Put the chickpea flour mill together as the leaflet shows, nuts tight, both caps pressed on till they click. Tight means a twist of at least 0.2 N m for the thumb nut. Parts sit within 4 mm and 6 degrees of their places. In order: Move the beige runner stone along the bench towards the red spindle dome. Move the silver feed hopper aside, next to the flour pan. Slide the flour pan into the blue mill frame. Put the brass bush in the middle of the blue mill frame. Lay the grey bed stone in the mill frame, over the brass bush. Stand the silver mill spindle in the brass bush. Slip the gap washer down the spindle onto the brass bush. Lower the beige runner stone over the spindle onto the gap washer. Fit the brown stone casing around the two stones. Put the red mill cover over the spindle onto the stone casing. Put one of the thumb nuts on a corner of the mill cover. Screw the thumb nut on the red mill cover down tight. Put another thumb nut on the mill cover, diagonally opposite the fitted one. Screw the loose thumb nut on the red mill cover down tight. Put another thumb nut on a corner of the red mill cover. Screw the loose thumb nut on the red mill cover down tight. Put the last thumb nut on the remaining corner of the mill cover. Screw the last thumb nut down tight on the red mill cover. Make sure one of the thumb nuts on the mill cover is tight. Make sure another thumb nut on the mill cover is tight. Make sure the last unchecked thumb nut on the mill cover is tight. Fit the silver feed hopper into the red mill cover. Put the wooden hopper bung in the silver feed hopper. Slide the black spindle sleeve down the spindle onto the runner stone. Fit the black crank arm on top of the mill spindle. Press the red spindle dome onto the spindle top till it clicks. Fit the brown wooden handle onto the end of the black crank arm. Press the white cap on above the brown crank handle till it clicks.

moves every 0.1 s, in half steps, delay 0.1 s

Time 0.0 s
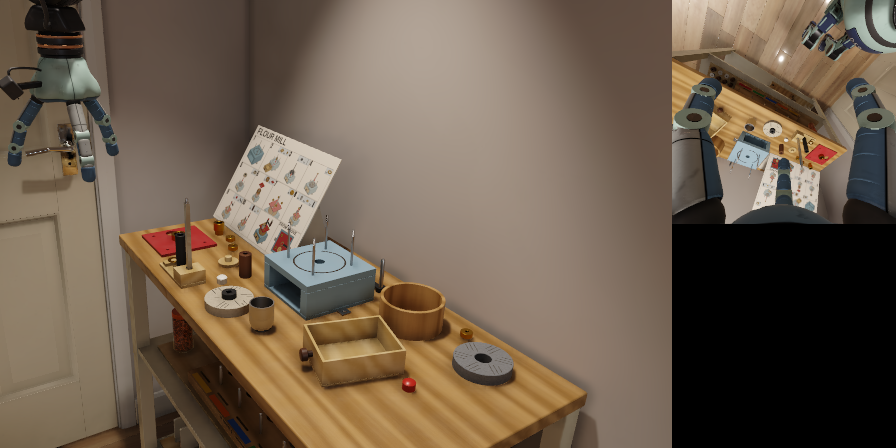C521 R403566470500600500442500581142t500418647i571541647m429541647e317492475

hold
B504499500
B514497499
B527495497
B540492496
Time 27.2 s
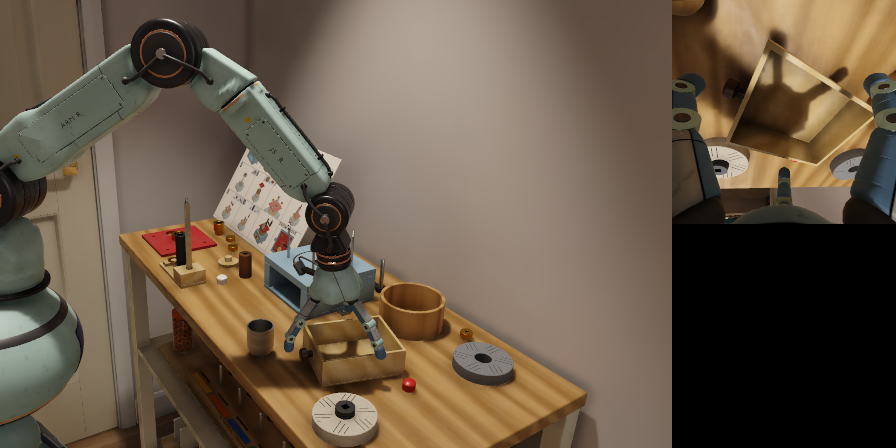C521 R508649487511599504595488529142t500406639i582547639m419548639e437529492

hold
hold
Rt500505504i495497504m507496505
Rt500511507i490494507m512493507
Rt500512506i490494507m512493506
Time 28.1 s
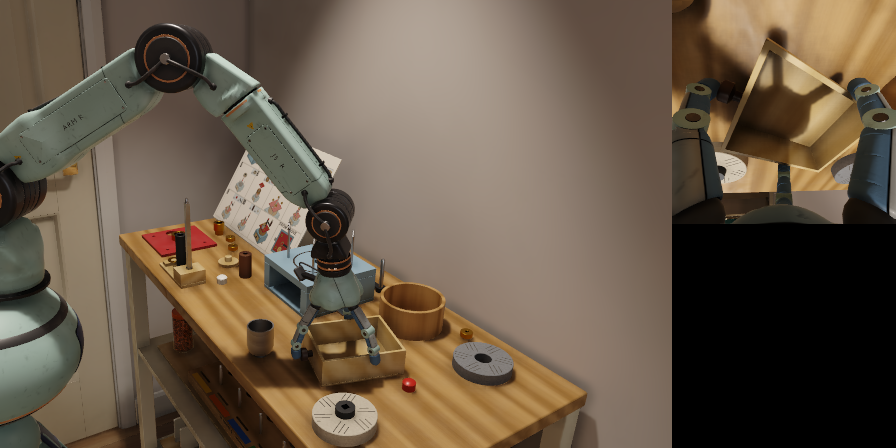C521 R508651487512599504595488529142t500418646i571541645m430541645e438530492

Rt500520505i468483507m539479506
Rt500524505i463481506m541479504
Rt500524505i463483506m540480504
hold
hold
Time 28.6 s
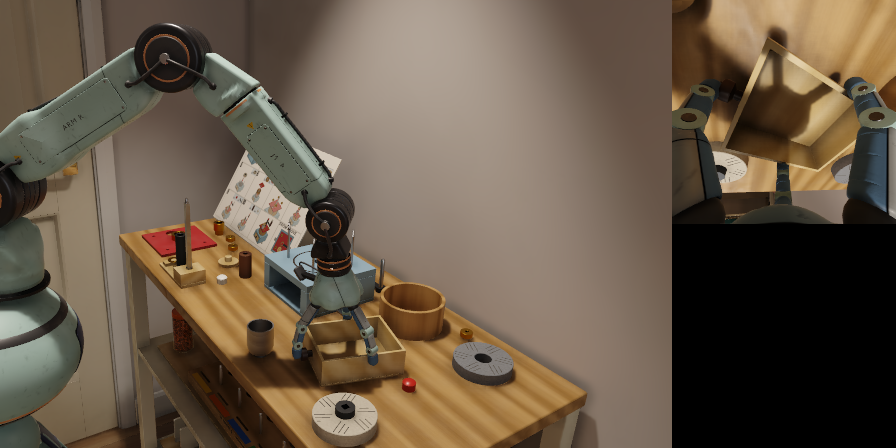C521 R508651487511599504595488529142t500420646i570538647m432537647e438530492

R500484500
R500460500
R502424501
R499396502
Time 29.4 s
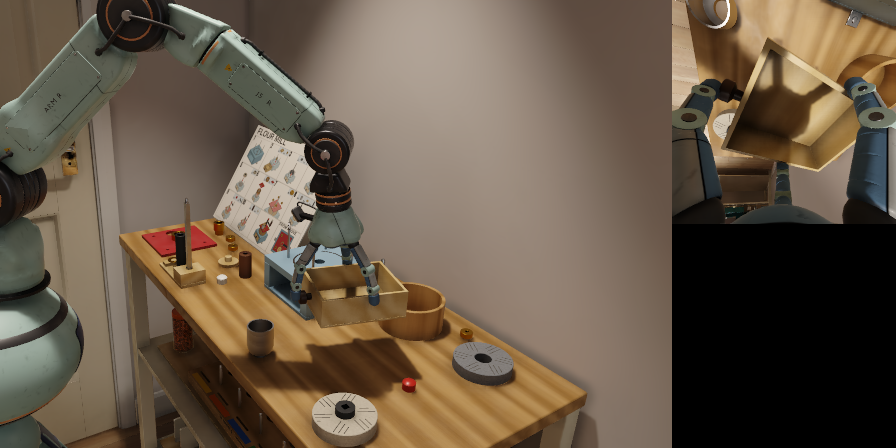C521 R506623488512599504595488530142t500420646i570538647m432537647e425516493

R420422554500488500500
R405446563499486502500
R398472570500484503500i462484505m540483503
R394492572502482501500
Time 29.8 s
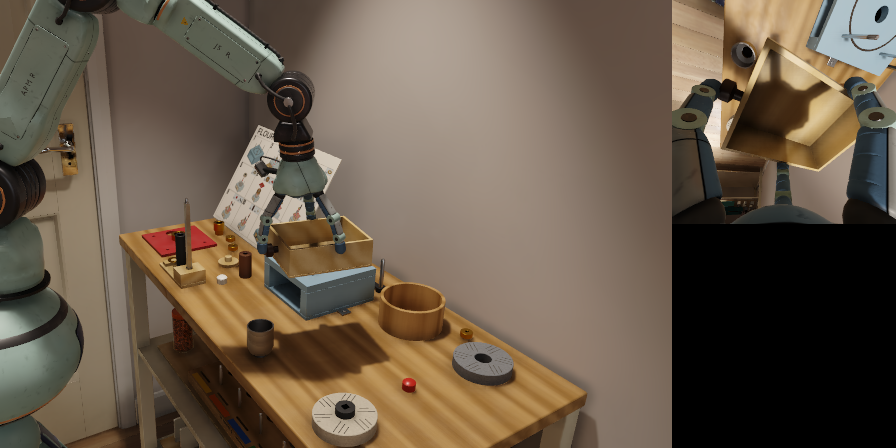C521 R488604501512599504591487539142t500420646i570538647m432537647e406503497

R391508572502482501500
R395524571500482503500
R404550565500484503500
R419576556502488501500
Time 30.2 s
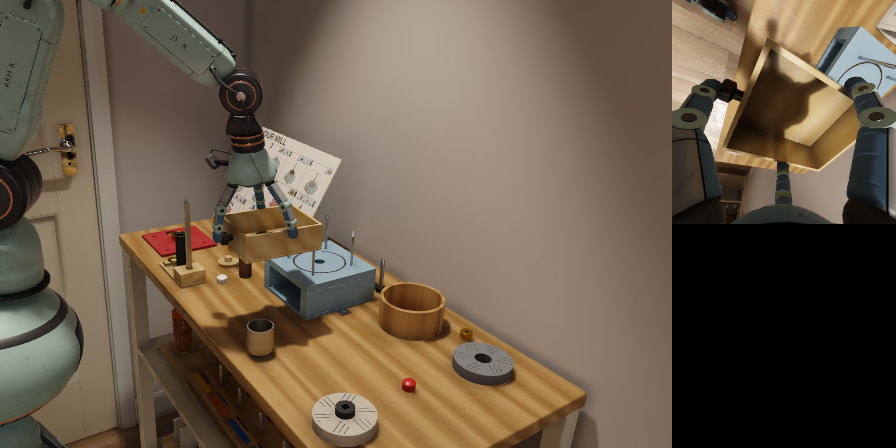C521 R465608517511599506585488551142t500420646i570538647m432537647e389496500

R441602540502490501500
R462618526
R482620514502496501500
R492614504
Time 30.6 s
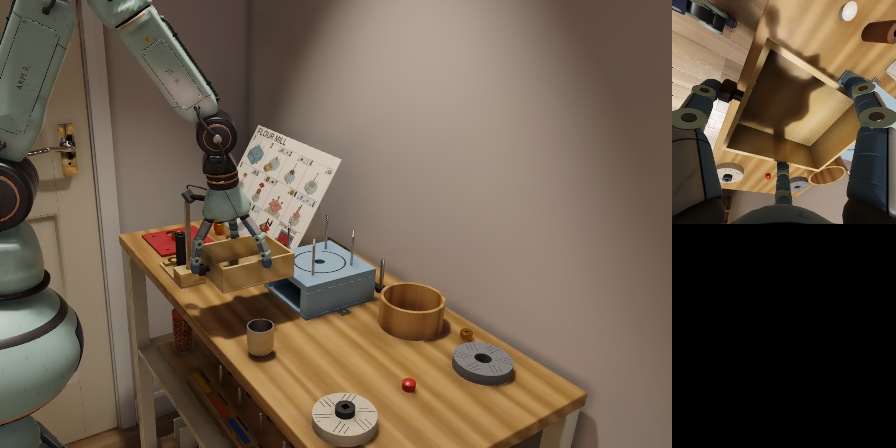C521 R455627524510599507582488555142t500420646i570538647m432537647e394499504

R498586499500500500500
R498554499i461485506m540484504
R498526499
hold
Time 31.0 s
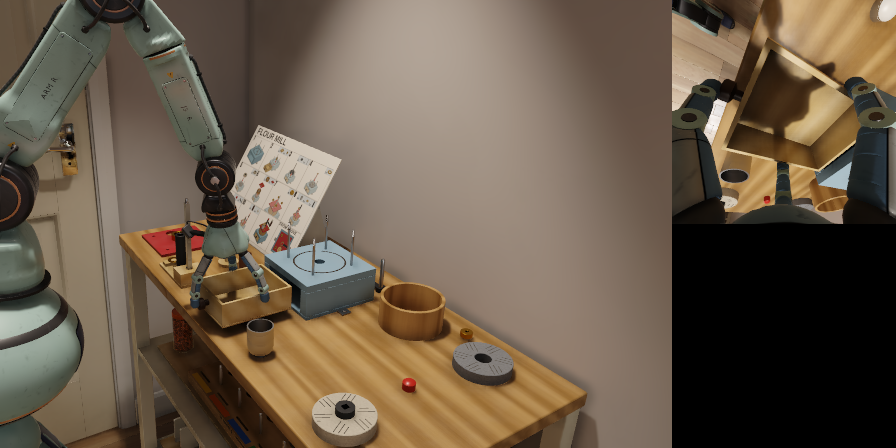C521 R453647525510599507582488556142t500420646i570538647m432537647e409507510

hold
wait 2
R502500501
R505500504
R506502505
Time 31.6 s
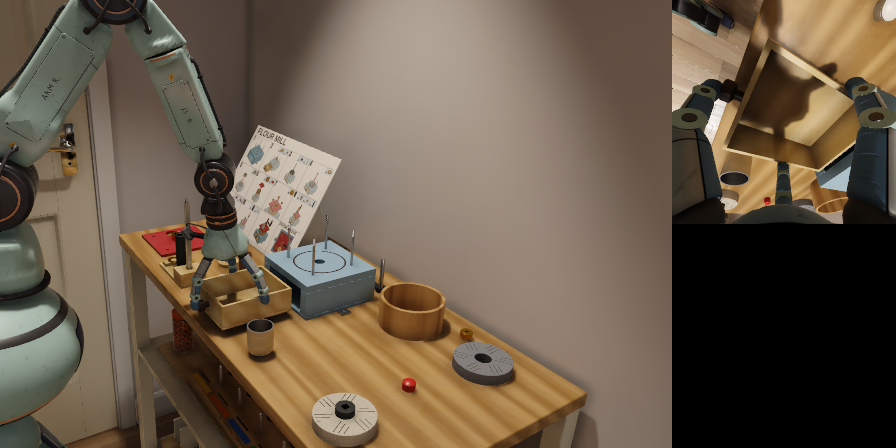C521 R454647525510599507582488556142t500421646i571539647m432538647e410507510

R508504506
R508504506
R509504505
R509502505
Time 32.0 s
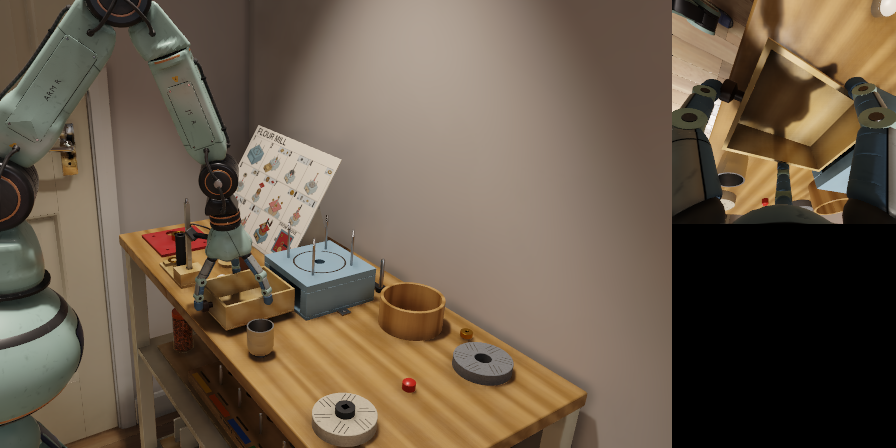C521 R455648526510599507582488556142t500421646i571539647m432538647e411508511

R508502506
R508500506
R508500506
R508500506i460485505
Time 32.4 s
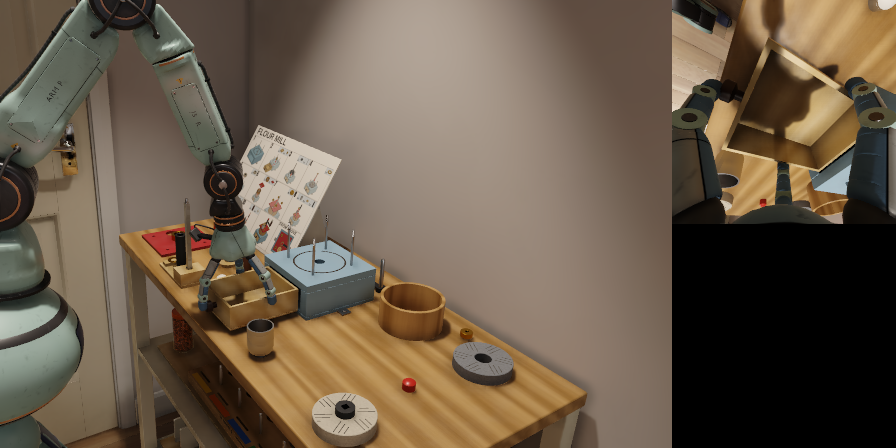C521 R457648527510599507582488556142t500421646i571539647m432538647e413509511

R508500506
R506498505
hold
Rm541484503
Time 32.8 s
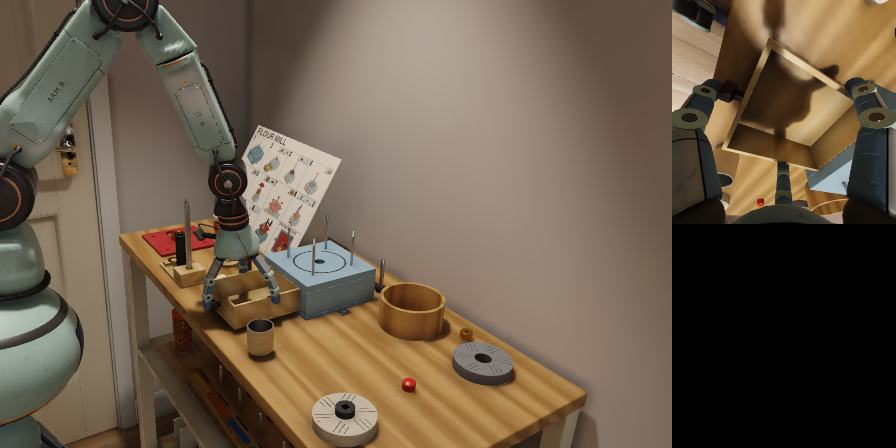C521 R459648528510599507582488556142t500421647i570539647m432538647e413510512

hold
hold
R512500507
R525500517
R534500524
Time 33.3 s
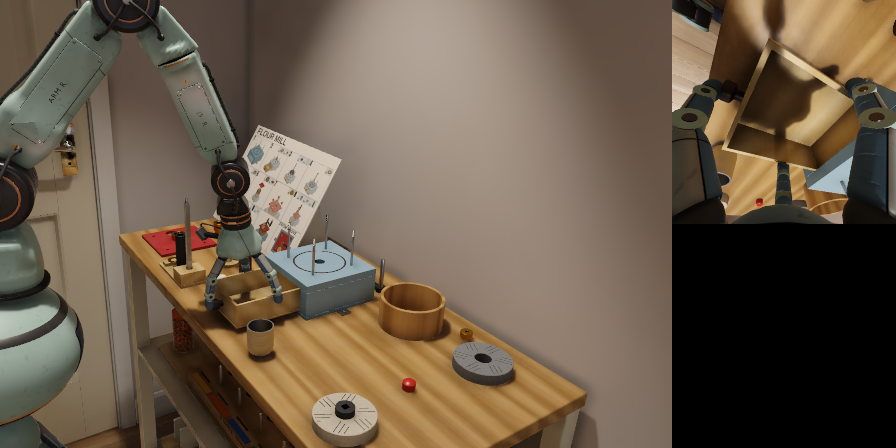C521 R461649529510599507582488556142t500421647i570539647m432538647e414510512

R534500524
R522504517502500497500
R509506507505502494500
R501506498505502494500
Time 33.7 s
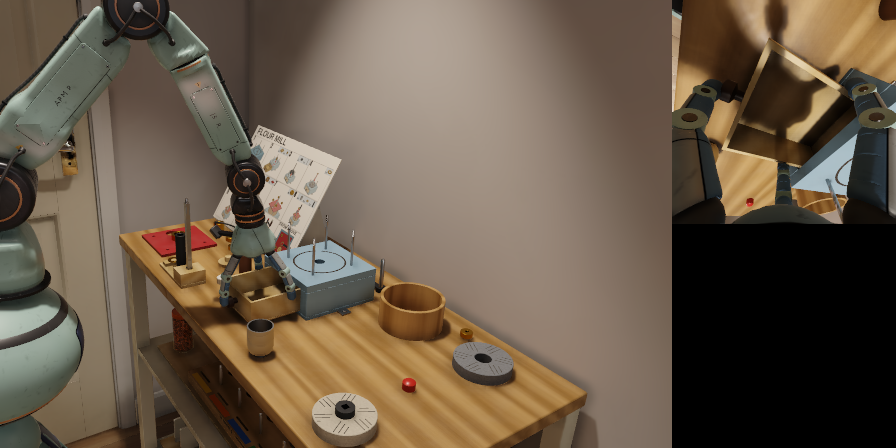C521 R467649534511599508582487556142t500421647i570539647m432538647e417513514

R500504497504500495500
R498502499
R498500499501500498500
hold
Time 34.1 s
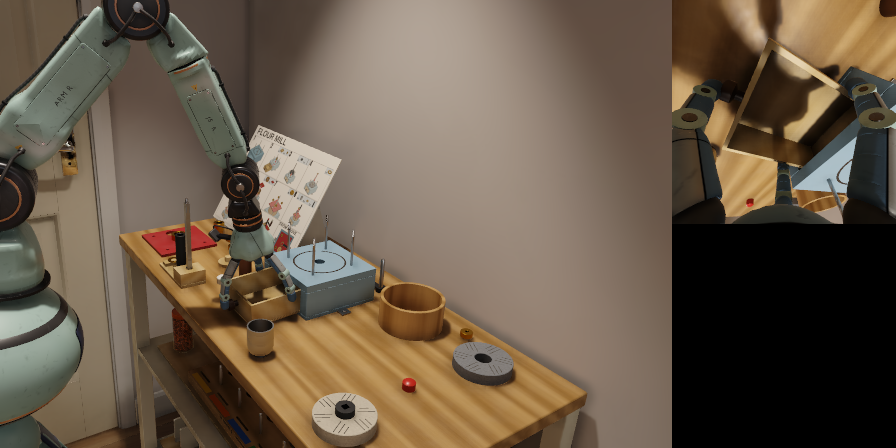C521 R467650533514599510582483555142t500421647i570539647m432538647e417513514

Rt500521504i459484505m542485503
Rt500514504i470487506m530487505
R502500501t500505502i490496504m510496503
Rt500499500i501501500m499500500
Rt500498500i502502499m498502500
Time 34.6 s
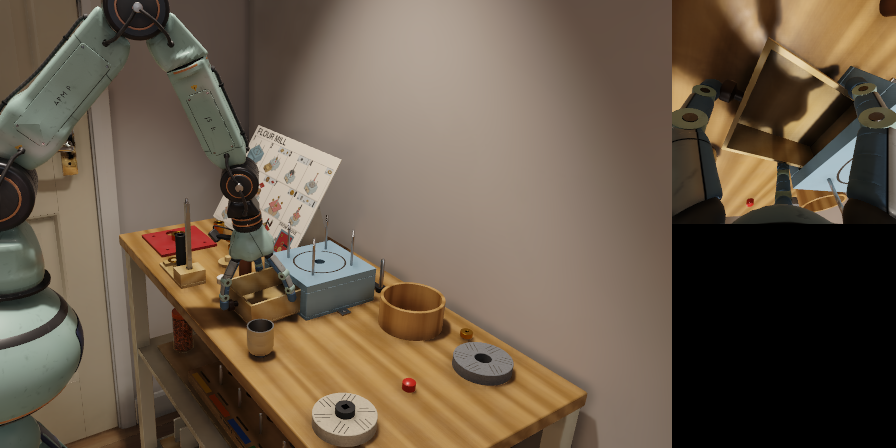C521 R467650533514599510582483555142t500420646i572539646m431538647e417513514

Rt500496499i503502498m496503499
Rt500489494i508506494m491506495
Rt500491495m492506495
Rt500495497i503503497m495504496
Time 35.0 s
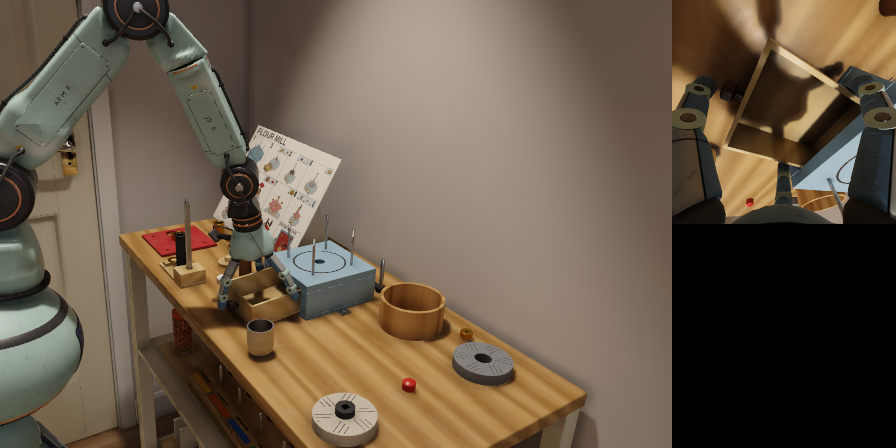C521 R467650533514598510582483555142t500414645i575542644m426542645e417513514

Ri500501500
hold
hold
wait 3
R494484498
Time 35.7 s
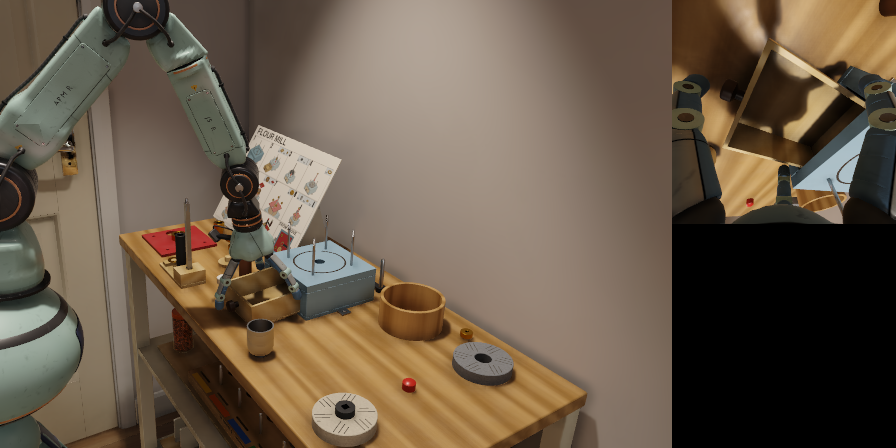C521 R467650533514598510582483555142t500409642i579545642m421545641e417513514

R488468496
R477458487498500503500
R466458479494500508500t500507504i494496504m505497503
R455470470490500513500t500513505i489493505m510494505
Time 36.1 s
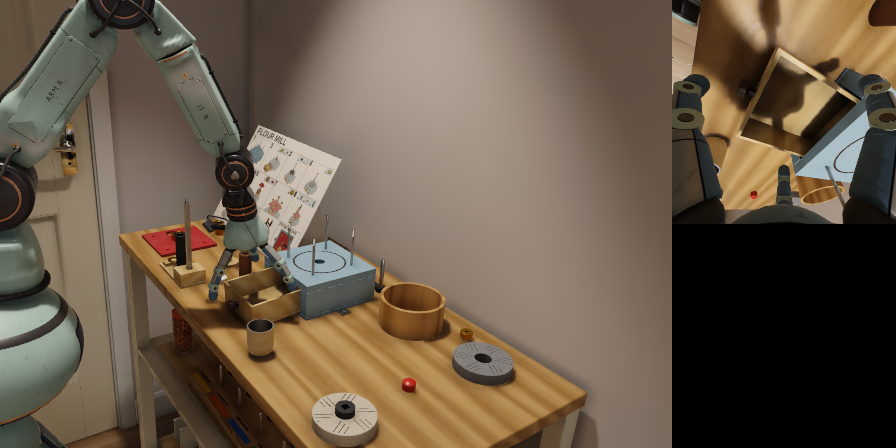C521 R463643531513599509582485555142t500409642i579545642m421545641e412509512

R448488462488500519500t500512504i489494504
R445498460487500520500i491495502m507496503
R444504462487500520500i488493500m512493501
R450514466488498516500t500502500i489494500m512493501
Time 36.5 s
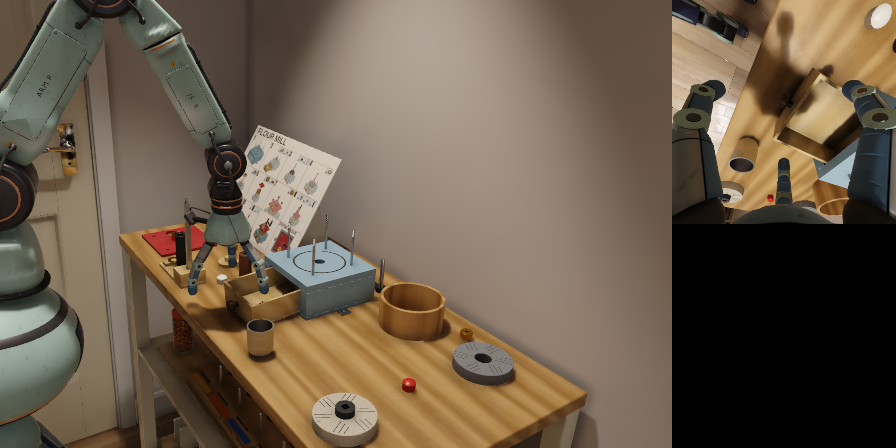C521 R451640523500600501583500556138t500423647i566538647m432539646e406505509

R462526473490498513500t500504500i490494500m511494500
R479536484494500508500t500510500i489494500m510494500
R495542496t500510500i489494500m510494500
R509540507500500500500t500510500i489494500m510494500
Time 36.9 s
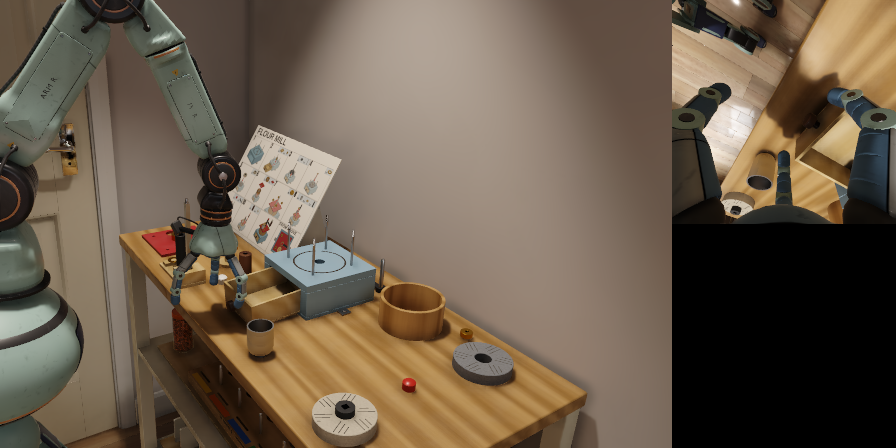C521 R444645519493600495582509556115t500428647i553531646m445532647e409507510

R521534516504500495500t500509500i489494500m510494500
R531520522506500492500t500509500i495497500m510494500
R536508525507500491500t500509500i496497500m504498500
R539502528507500488500t500510500i497498500m505498500
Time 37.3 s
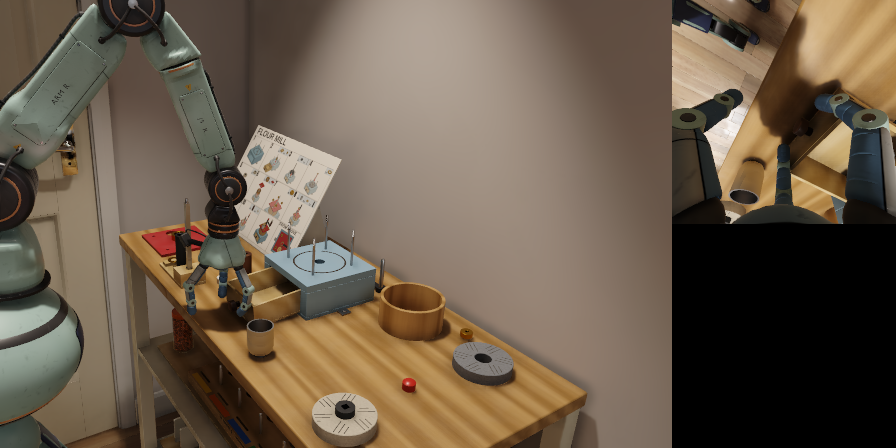C521 R449653522496600498583505556086t500442647i541524646m458523647e416512513

R541502529507500488500t500510500
R539502528510500487500t500509500
R538502527511500486500t500504500i491495499m509495499
R536502525513500483500t500512498i482490496m518489496
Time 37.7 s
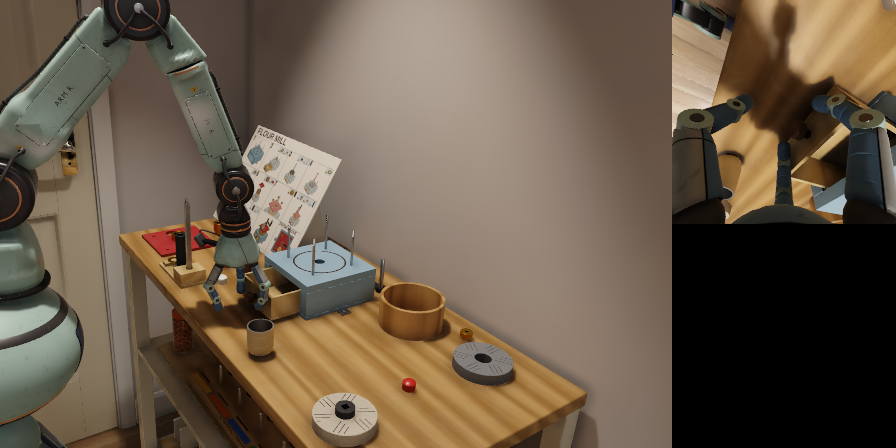C521 R458653528505600504583494556073t500454647i538522646m462522647e417513514

R534502524515500481500t500502500i501501500m499501500
R530500520511500483500t500499500
R525500517509500485500
R521500516510500487500
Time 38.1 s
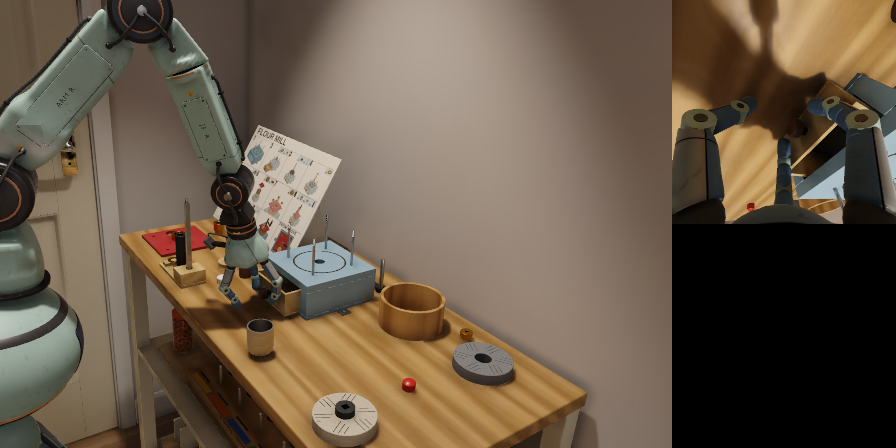C521 R465653533517598512581479555066t500457647i535520646m465520646e418514514

R519500512509500489500
R517500511506500489500
R517500511506500489500
R513500510506500492500
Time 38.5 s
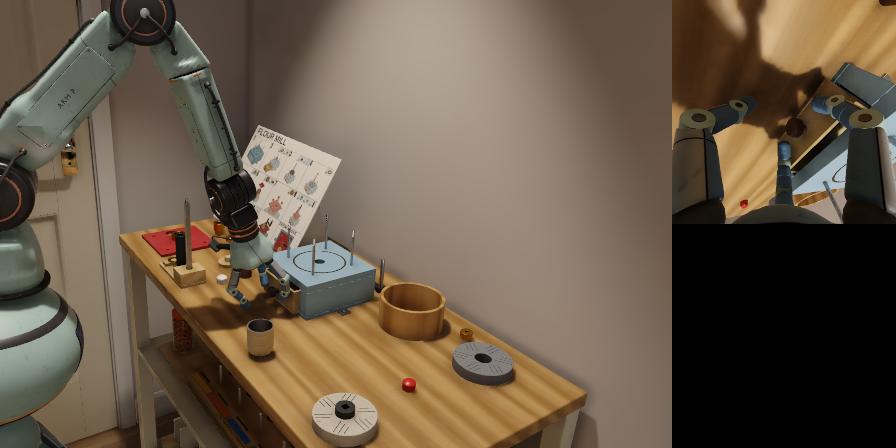C521 R470654536525595517579470553071t500456646i537521646m463522647e419515515

hold
R504500501502500497500
hold
hold
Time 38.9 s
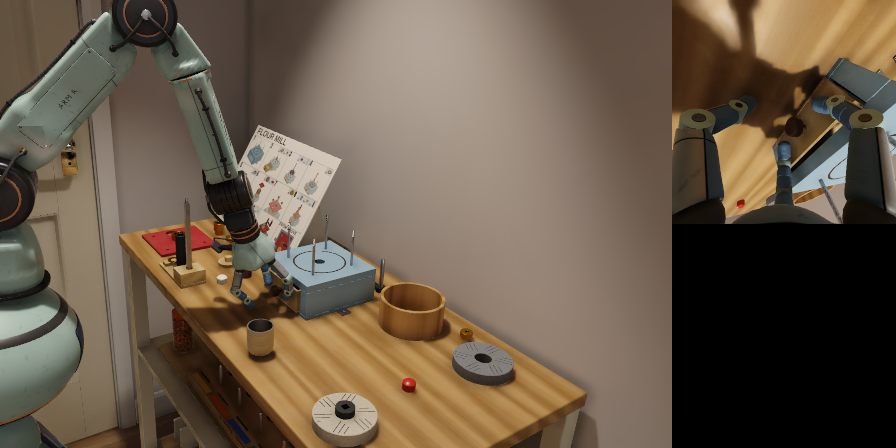C521 R471654537528594520578466553071t500456646i538521646m463522647e420516515

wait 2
R503500502
R506500505
R509500507
R509500507
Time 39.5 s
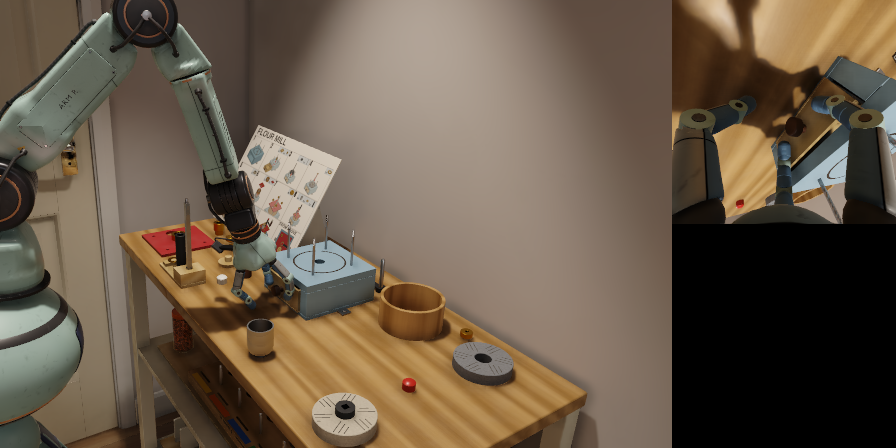C521 R472654538528594520578465552071t500456646i538521646m463522647e420516515

R509500507
R509500507
R511500506
R498500499i501503500
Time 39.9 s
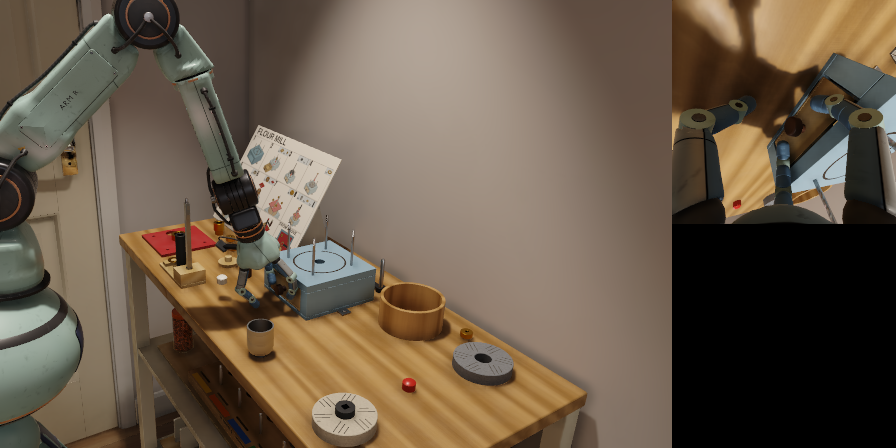C521 R473654539528594520578465553070t500456646i538520646m462520646e421516515

Rm499505500
Ri501506500m499506500
Ri501505501m499505500
hold
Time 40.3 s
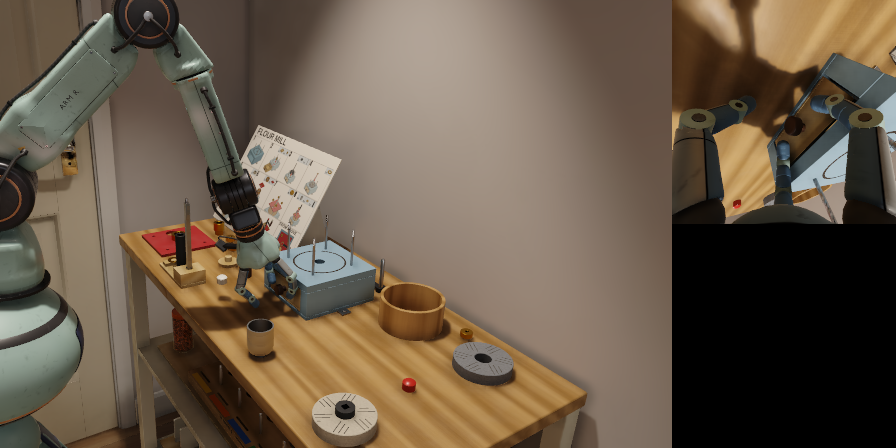C521 R473653539528594520578465553070t500456646i538521646m463521646e420516515

R502502501m498504500
R498496499i500504500m498504500
R491482493
R485474491
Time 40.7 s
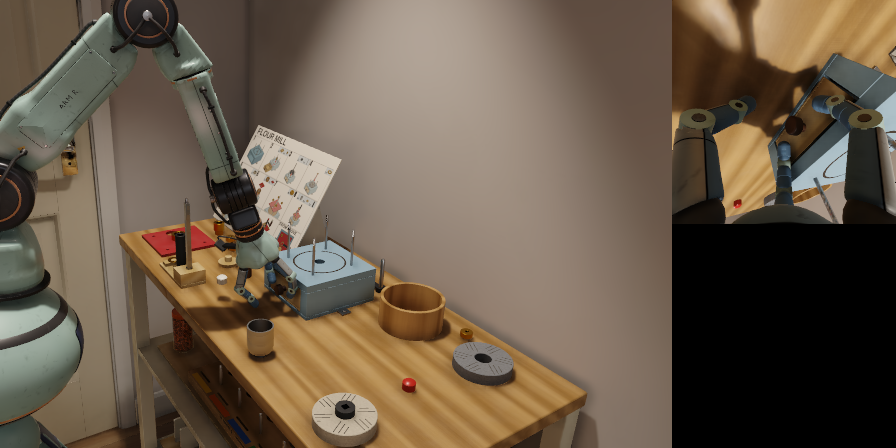C521 R473653538528594520578465552072t500456646i538522647m462522646e420516515

R485476491498500503500i500501500
R488478493495500506500i500498500m501498500
R489480494495500506500i500497500
R488482493495500506500
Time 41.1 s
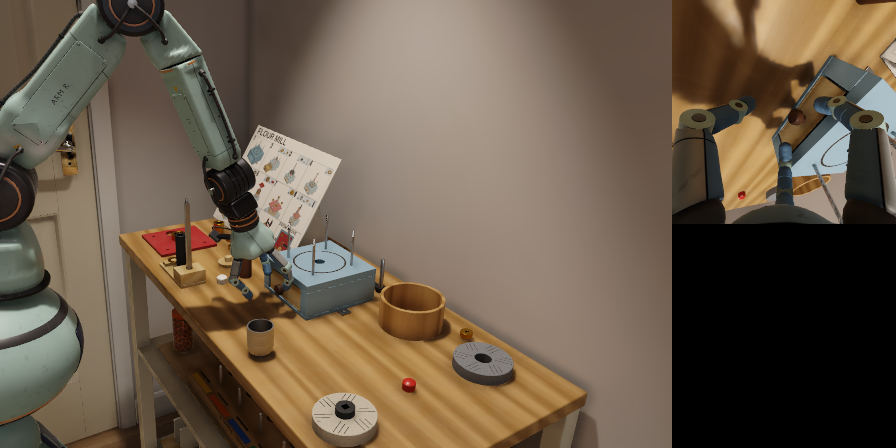C521 R470647536526595518578468553073t500456646i538524647m461524646e415512513

R487482490495500506500
R489480491495500506500m500499500
R489482491495500509500
R485468496489500517500
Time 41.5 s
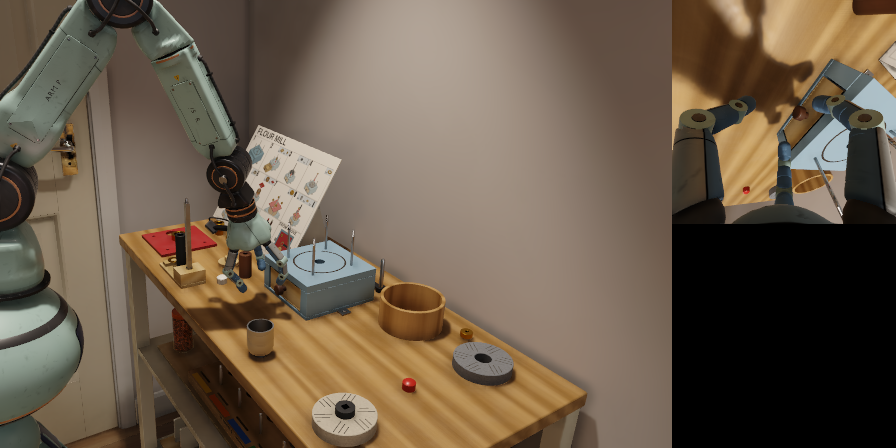C521 R467643535522596515580474554072t500456646i538522647m462522646e411509512

R481444495480500530500
R477434500473500535500t500506500i495497500m505497500
R470456542482500524500t500512500i489494500m510494500
R463484593493500509500t500512500i490494500m510494500
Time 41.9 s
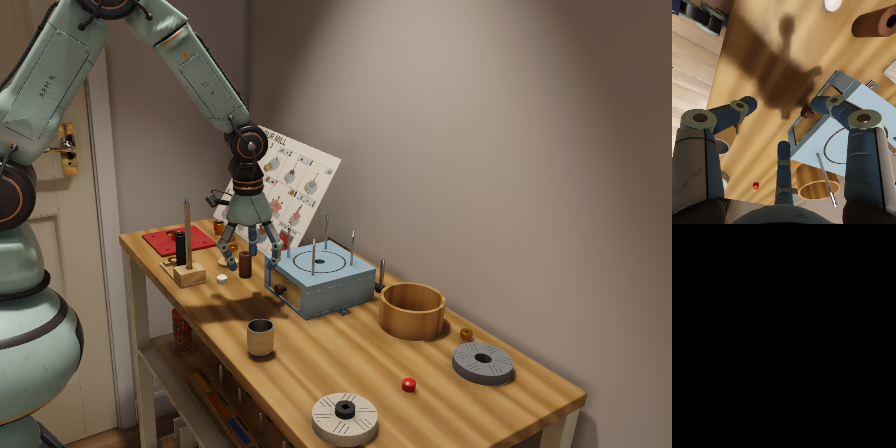C521 R462632535502600501583497556066t500459647i536521647m464521647e407506511

R458498619t500504499i495497498m505497499
R459500622t500511496i485491494m515491495
R457502621502498501500t500503499i496497499m504498499
R459502622t500509498i489494497m510494497
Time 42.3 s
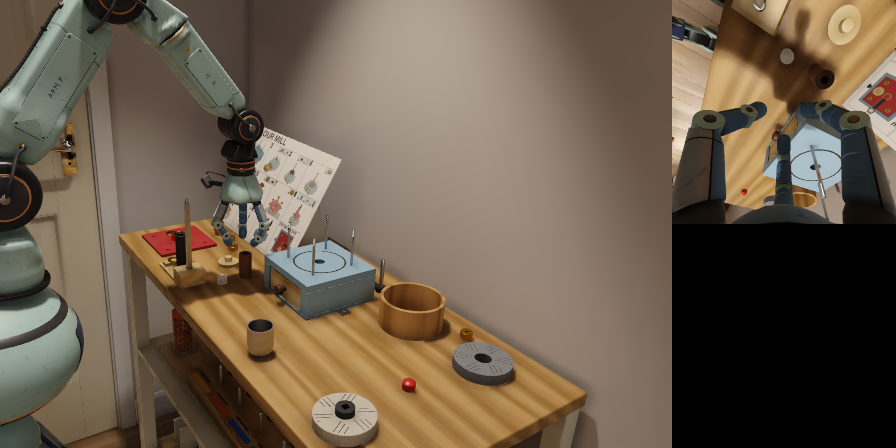C521 R454631559501600499583500556037t500472644i522513644m477513644e404507521

R457502621t500496503i506503503m495503503
R458500619t500496502
R460500621
R459502622502498501500i503502501
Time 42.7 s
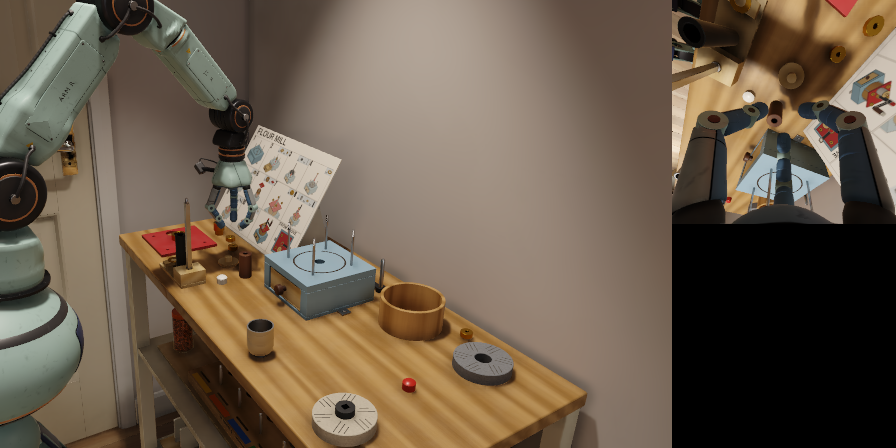C521 R445631586501600499582500557042t500470646i525514646m475514646e403512533

R458502619t500499500
R458502619
R458502619
R460502618
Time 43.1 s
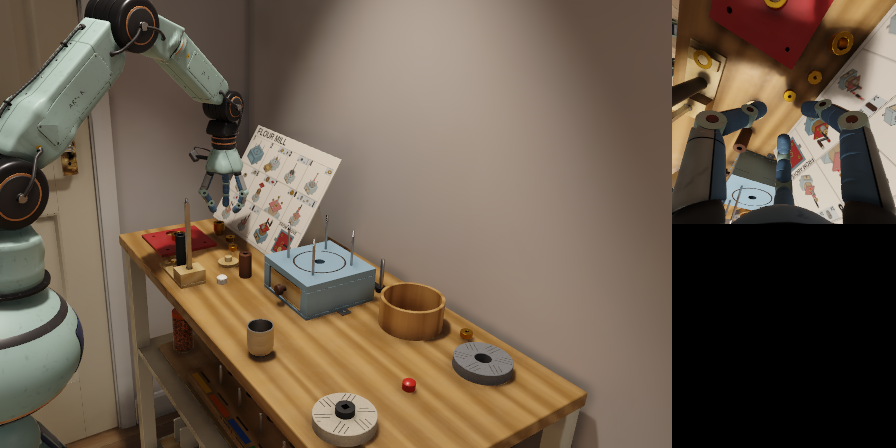C521 R436631612500600499582501558045t500469646i527515647m473515647e401521547

R462506615503498500500
R466514600
R477524566
R491532528
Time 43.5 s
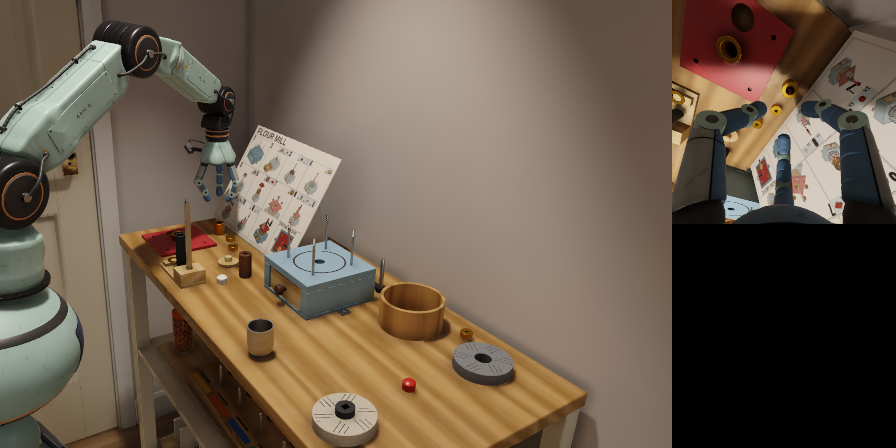C521 R429633633500600499581500558045t500469646i527515647m473515647e398535561

R499522504
hold
hold
R500500500
